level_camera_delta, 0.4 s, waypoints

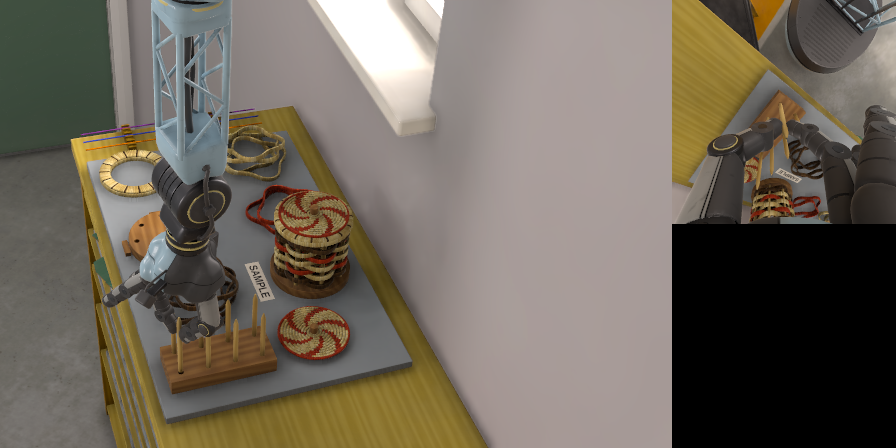R -151 1170 1117, -8 100 5, -83 -10 55, 1, tips 0 -13 175, 30 111 168, 0 11 177, -30 111 168. Base. Camera 1315, 4 65 76, 100 -7 0

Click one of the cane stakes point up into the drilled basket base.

R493413522500500500499t500519491i500494503m500469483r500494503 B500500500
